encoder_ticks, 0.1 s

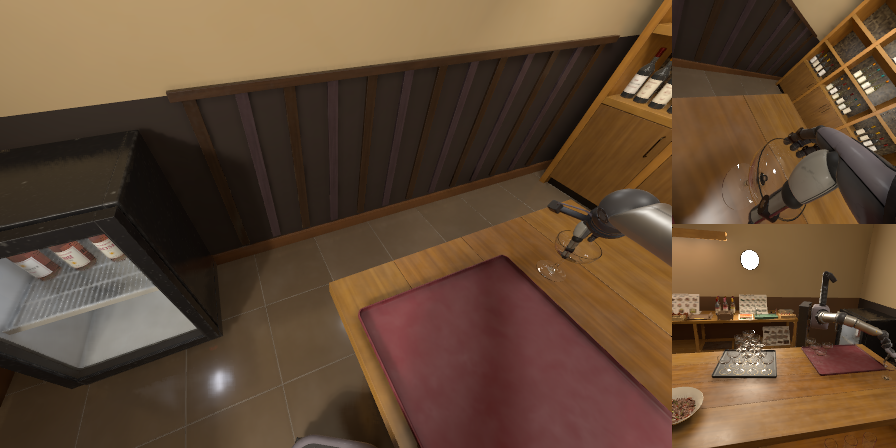R joints 123 55 32 63 -89 -46 53, 588 -494 1025, 0 0 -100, 73 -69 0, 81, tips 9 -7 104, 19 87 103, 3 89 103, -11 88 101. Torso joints 826. Base. Camera 130 8 1500, 68 9 -72, 13 -99 0
3446,2676,2410,2766,1031,1520,2652,81,9,-7,104,19,87,103,3,89,103,-11,88,101,826,0,0,2048

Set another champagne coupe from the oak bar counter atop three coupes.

3471,2677,2411,2767,1037,1498,2638,68,9,4,106,18,84,105,3,85,104,-11,83,102,826,0,0,2048
